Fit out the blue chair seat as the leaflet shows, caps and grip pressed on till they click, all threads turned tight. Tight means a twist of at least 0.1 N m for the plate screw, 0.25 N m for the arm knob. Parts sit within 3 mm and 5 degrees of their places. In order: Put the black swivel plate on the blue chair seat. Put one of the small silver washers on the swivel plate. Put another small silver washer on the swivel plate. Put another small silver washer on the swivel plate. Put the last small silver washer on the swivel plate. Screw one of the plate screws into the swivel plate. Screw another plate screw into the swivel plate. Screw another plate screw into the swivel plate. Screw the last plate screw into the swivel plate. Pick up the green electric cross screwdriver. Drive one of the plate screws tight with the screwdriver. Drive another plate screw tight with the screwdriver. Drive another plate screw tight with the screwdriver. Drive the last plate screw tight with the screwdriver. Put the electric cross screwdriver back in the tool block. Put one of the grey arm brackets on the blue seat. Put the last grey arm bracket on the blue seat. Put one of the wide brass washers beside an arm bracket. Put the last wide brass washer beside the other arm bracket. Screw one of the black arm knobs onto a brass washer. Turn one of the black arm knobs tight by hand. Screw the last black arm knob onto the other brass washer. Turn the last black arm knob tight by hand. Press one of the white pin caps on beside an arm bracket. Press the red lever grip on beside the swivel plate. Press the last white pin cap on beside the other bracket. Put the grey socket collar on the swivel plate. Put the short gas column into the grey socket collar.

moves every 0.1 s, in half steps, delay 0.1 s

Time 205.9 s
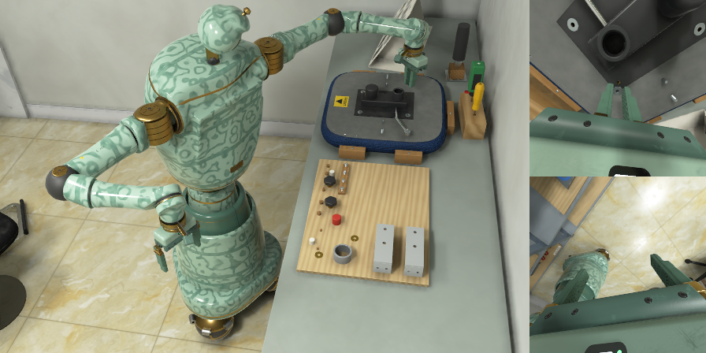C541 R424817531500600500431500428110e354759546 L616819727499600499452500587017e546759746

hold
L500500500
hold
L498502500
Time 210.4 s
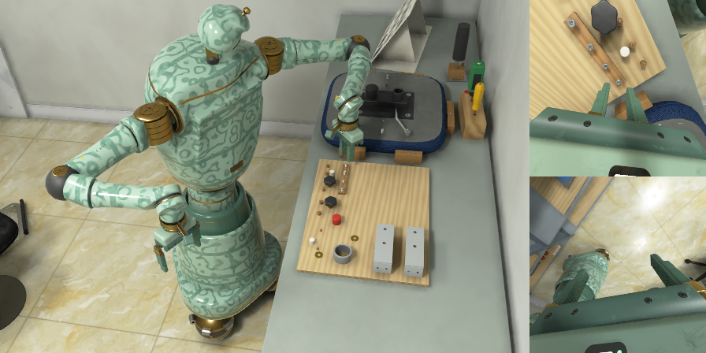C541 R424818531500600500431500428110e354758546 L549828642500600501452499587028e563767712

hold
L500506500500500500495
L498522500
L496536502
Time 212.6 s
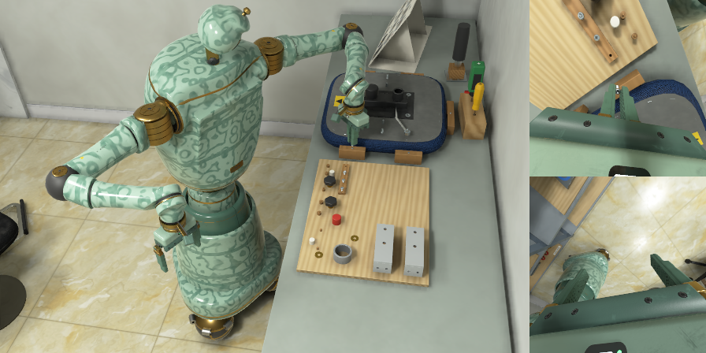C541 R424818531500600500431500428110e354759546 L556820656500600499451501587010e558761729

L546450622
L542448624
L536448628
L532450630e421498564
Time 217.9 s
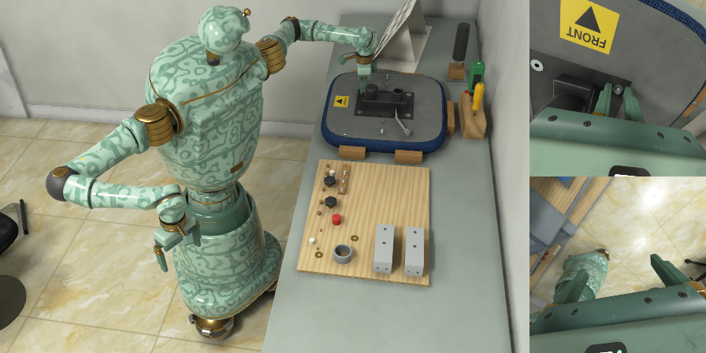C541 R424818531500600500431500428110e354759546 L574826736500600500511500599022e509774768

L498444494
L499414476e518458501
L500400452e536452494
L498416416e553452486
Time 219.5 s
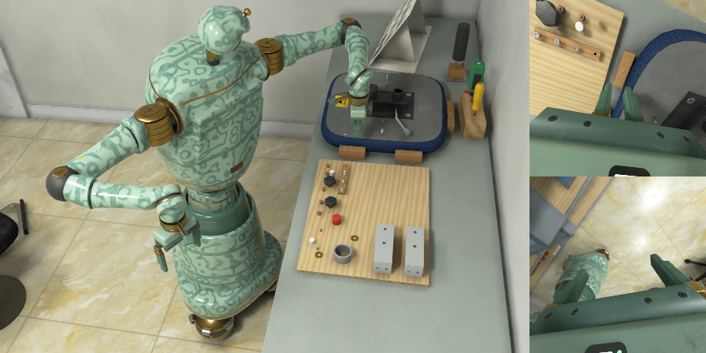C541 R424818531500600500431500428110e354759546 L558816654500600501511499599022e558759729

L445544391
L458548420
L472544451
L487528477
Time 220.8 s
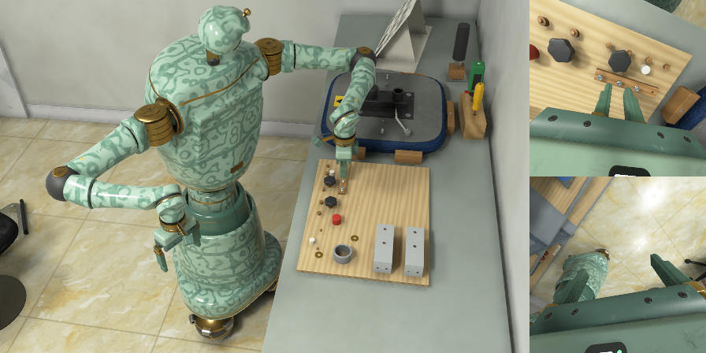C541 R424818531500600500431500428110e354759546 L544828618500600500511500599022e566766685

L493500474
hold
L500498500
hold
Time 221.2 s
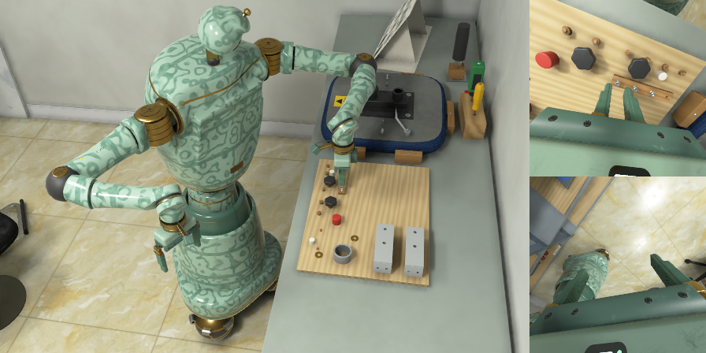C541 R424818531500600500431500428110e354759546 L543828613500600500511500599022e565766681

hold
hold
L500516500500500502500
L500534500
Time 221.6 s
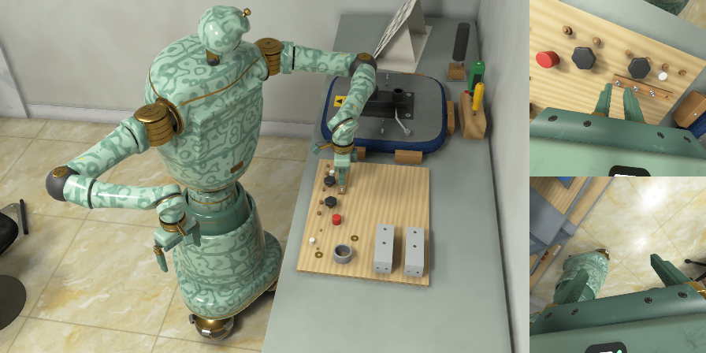C541 R424818531500600500431500428110e354759546 L543829613500600500511500599022e565767682

L500540500
L500536500e498514498
L500520500
hold
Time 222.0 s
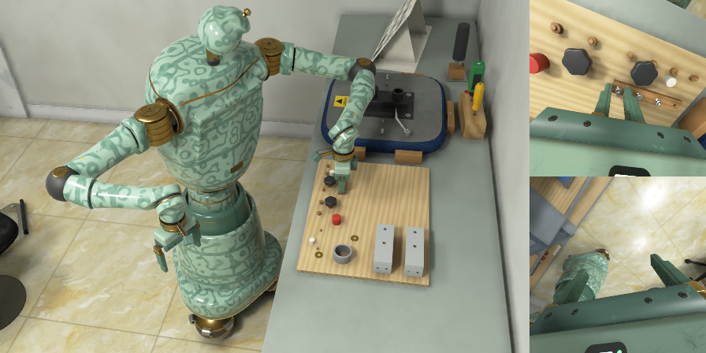C541 R424818531500600500431500428110e354759546 L543836613499600500511500599022e565770681

hold
L500500502
hold
L500500500500500500487
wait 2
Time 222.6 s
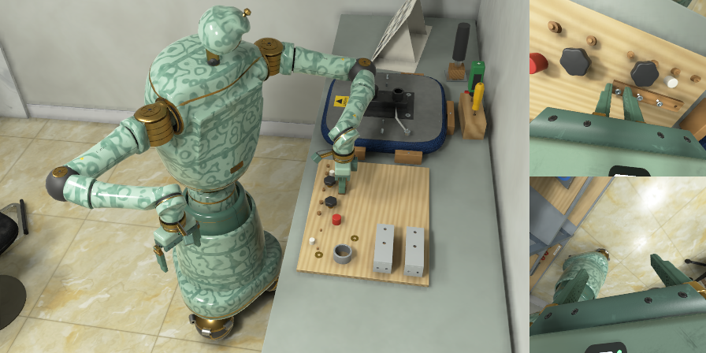C541 R424818531500600500431500428110e354759546 L543836613499600500511500599010e565770681

hold
L500490502500500500497
L500474502500500500505
L506454510
L519440525
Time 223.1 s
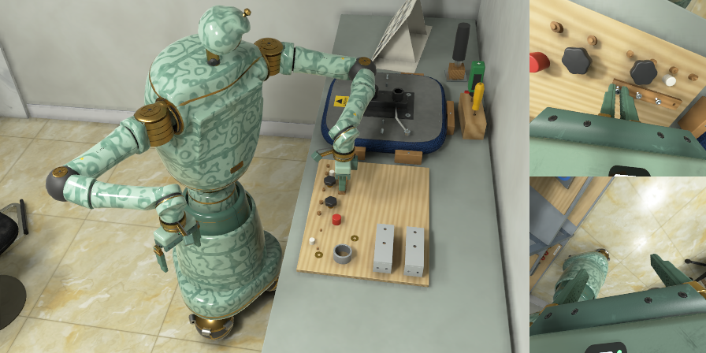C541 R424818531500600500431500428110e354759546 L543834613499600500511500599010e565769681

L538438550
L561444575
L574454594
L581466602
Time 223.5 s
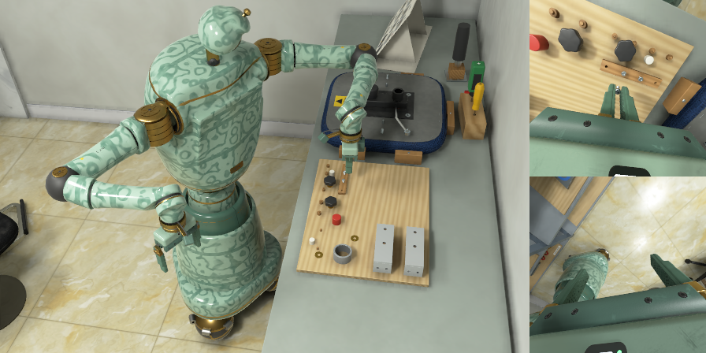C541 R424818531500600500431500428110e354759546 L551822622499600499511501599010e566762693

L581476604
L583480604
L583482606502500498500
L583482606
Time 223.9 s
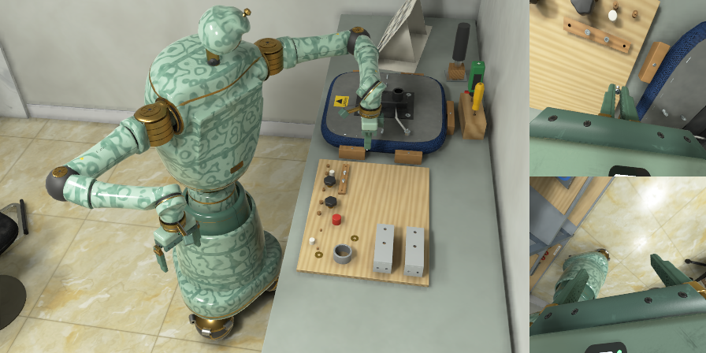C541 R424818531500600500431500428110e354759546 L568816644499600499511501599010e563760716

L583482606
L583482606
L583482606
L581484604
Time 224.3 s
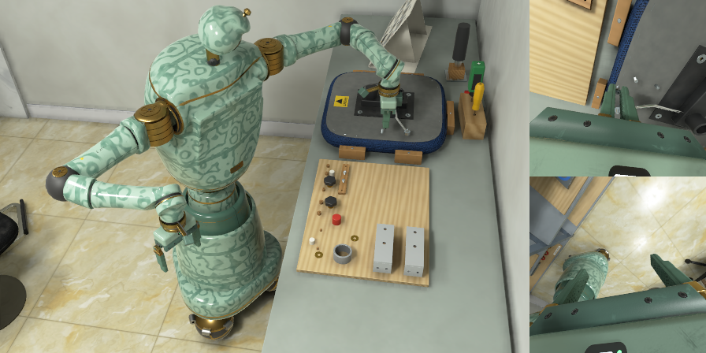C541 R424818531500600500431500428110e354759546 L586812666499600499511501599010e556759732

L581492604
L579504602
L566520583
L543536554
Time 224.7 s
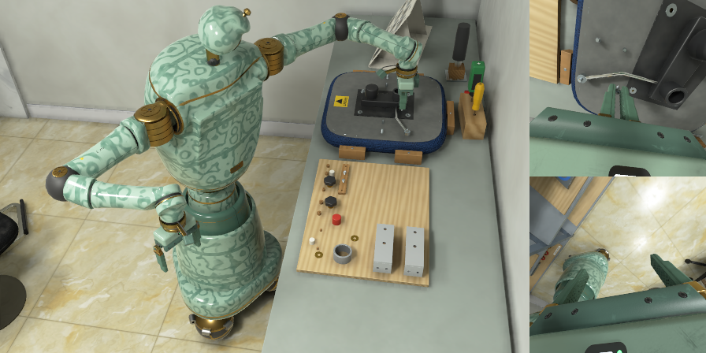C541 R424817531500600500431500428110e354759546 L605811690499600499511501599010e552759739

L523534527
L510518510
hold
hold
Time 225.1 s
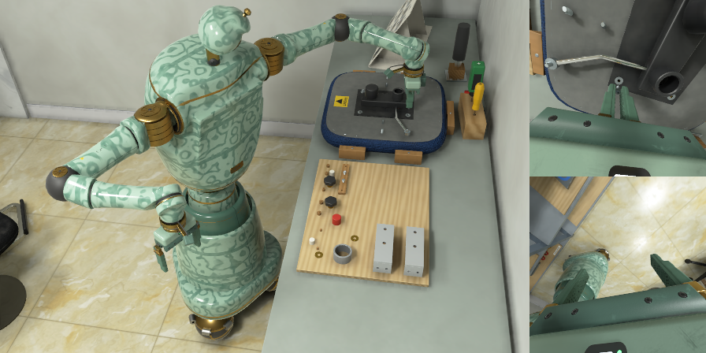C541 R424818531500600500431500428110e354759546 L609817695499600500511500599010e552760739

hold
hold
L498518500
L500536502
L500534502
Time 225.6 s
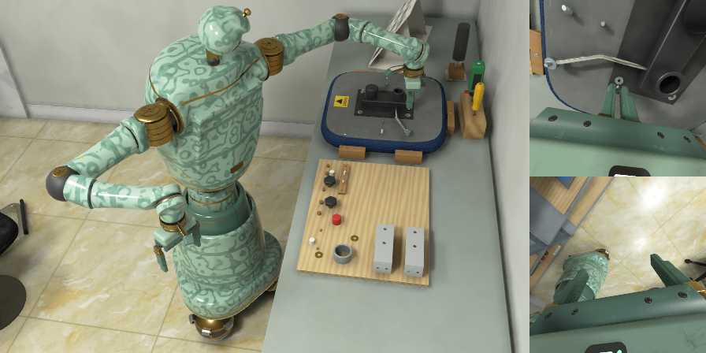C541 R424818531500600500431500428110e354759546 L609818695500600500511500599010e552760739

L500522502
L498516502
L498514500
L500508500
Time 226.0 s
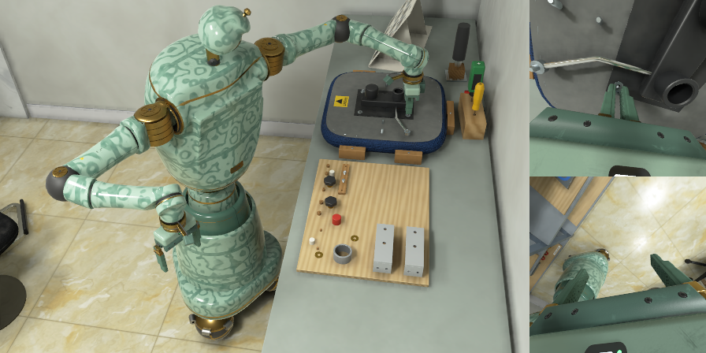C541 R424818531500600500431500428110e354759546 L609824695500600500511500599010e552761739

L500502500
hold
hold
L498504502502538500490
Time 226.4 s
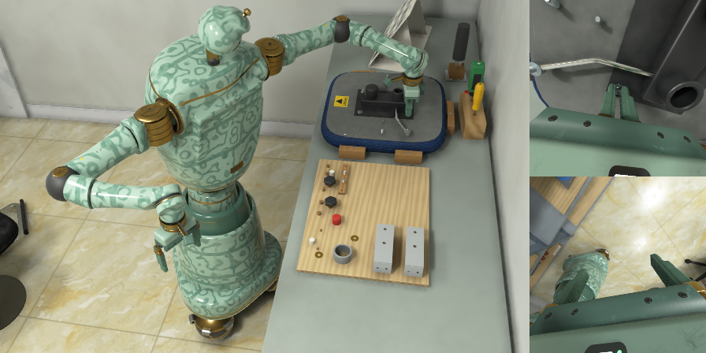C541 R424818531500600500431500428110e354759546 L609825695500600500511500599010e552761739

L498508502502576500500
L498506500500584500500
L500500500500570500500
L498496500500544500500
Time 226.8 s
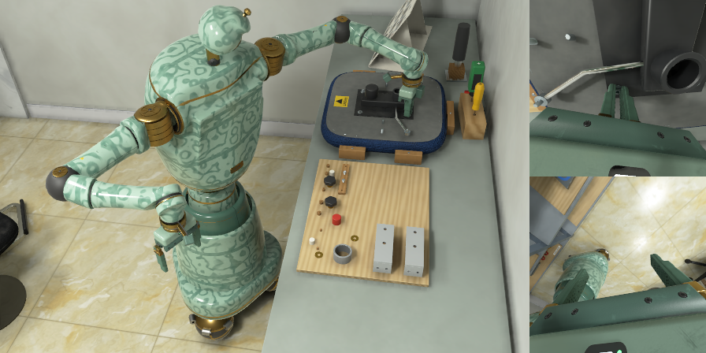C541 R424818531500600500431500428110e354759546 L609826695500600500555500583010e552762739

L498492500
hold
hold
L498498500
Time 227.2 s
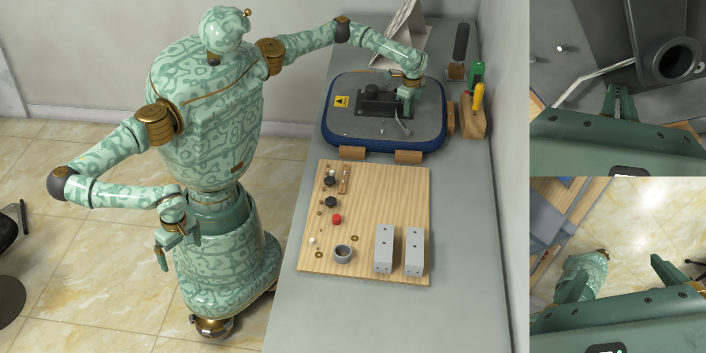C541 R425817531500600500431500428110e354759546 L609826695499600500566500575010e552762739

hold
hold
hold
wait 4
L498498500500500500512
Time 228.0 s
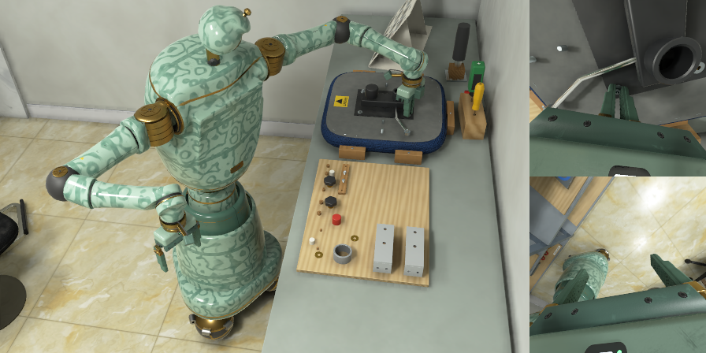C541 R424818531500600500431500428110e354759546 L609826695500600500566500575010e552762739

hold
hold
L500500502
hold
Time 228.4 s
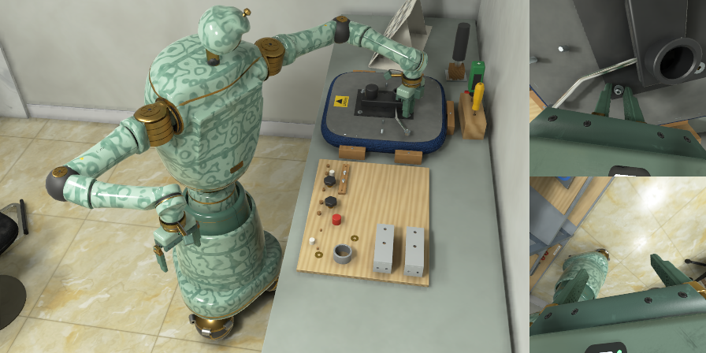C541 R424818531500600500431500428110e354759546 L609826695500600500566500575022e552762739

L500498502
L500496500
L498482498
L496462496
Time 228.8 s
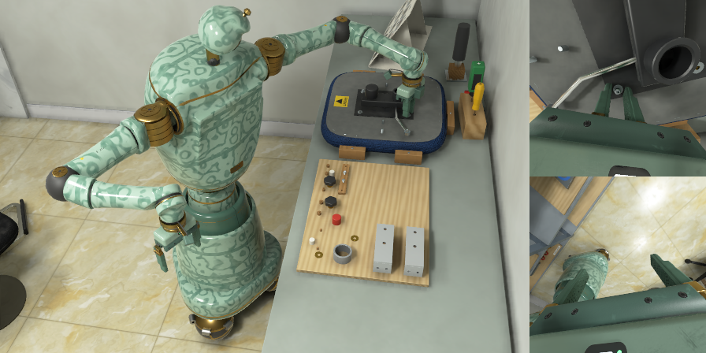C541 R424818531500600500431500428110e354759546 L609825695500600500566500575022e552762739

L479448479
L456442452500496500500
L435454427500494500500
L424478410500494500500
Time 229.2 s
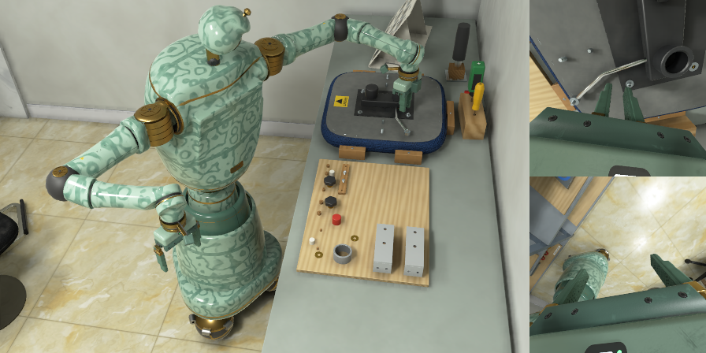C541 R424817531500600500431500428110e354759546 L603815689500600500564500576022e551760740

L417500402500494502500
L415512402498494502500
L415520402498494502500
L413524402500494502500e531508445
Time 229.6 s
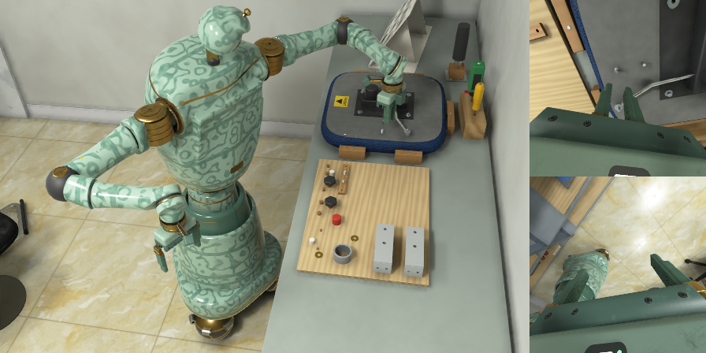C541 R424818531500600500431500428110e354759546 L586815669500600500561500579022e554761735

L415526402500494502500
L416526404498492500500
L414528406498492502500
L414526406498494502500
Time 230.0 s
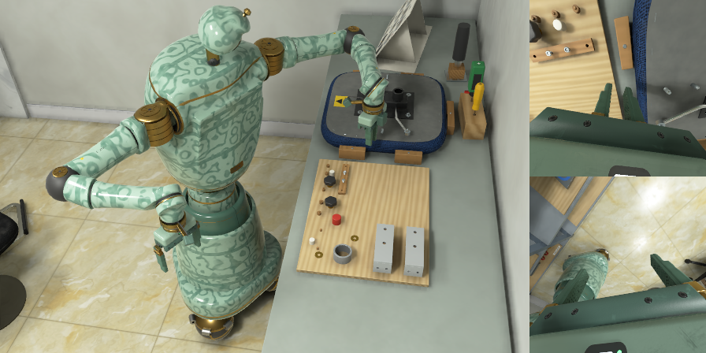C541 R424818531500600500431500428110e354759546 L568821648500600500557500582022e561764723

L418526406500494500500
L418524408500494500500
L430520421498494502500
L447516439
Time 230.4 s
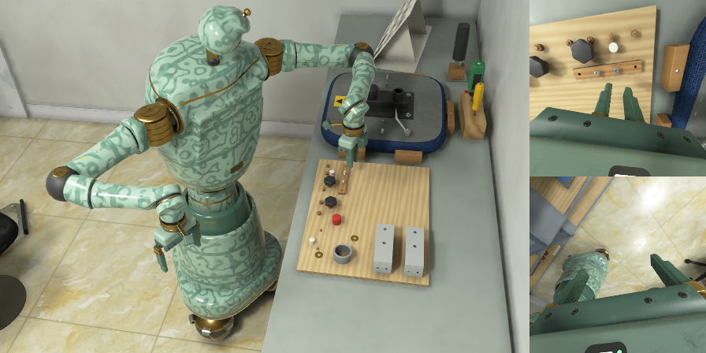C541 R424818531500600500431500428110e354759546 L550826629500600501553499585022e565768702

L470510465498498500500
L487502487
hold
hold
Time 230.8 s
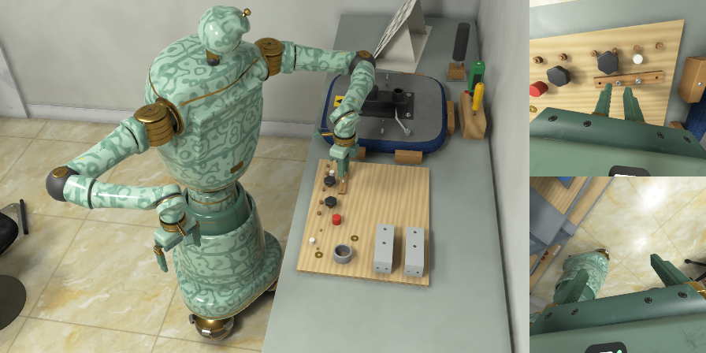C541 R424818531500600500431500428110e354759546 L545828623500600500552500586022e566770692

L500502500
L500518500
L500532502
L500538502
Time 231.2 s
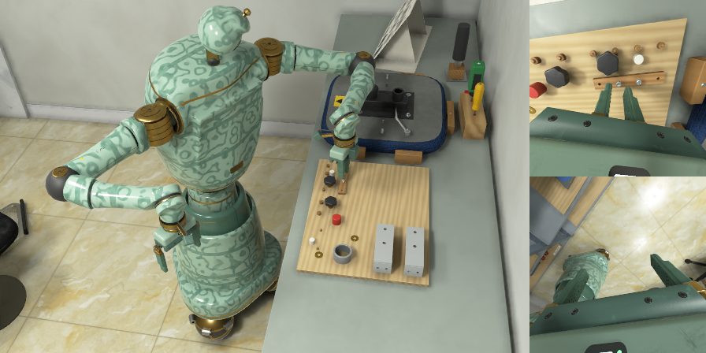C541 R424818531500600500431500428110e354759546 L545830623500600500552500585022e565771692

L500536502
L500522502
hold
hold
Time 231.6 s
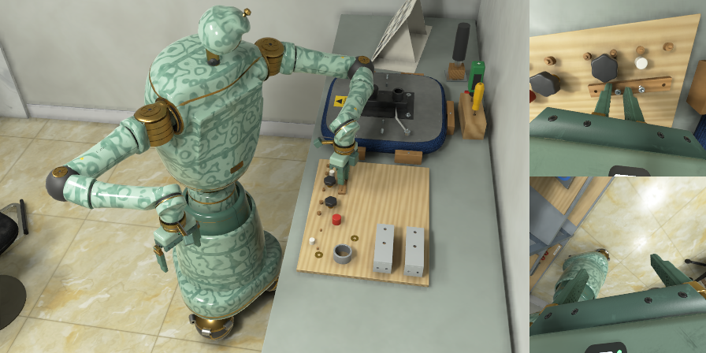C541 R424818531500600500431500428110e354759546 L545837623500600500552500585022e565775692

hold
hold
L498500500500500500487
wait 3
L500490500500500500497
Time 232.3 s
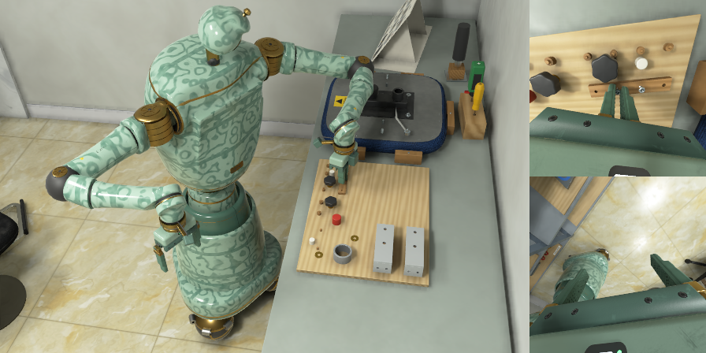C541 R424818531500600500431500428110e354759546 L545837623500600500552500585010e565775692

L500476500500500500505
L504458506500498500500
L511444519500496500500
L524436541500492500500
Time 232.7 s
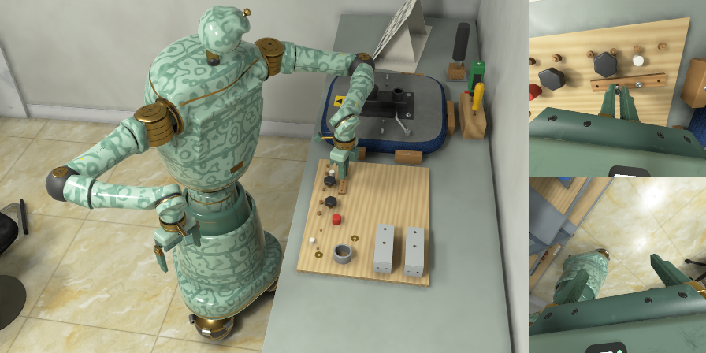C541 R424818531500600500431500428110e354759546 L545830623500600500551500586010e565772693

L541440568500486500500
L552452593502482502500
L555466607502480502500
L553480615502480500500
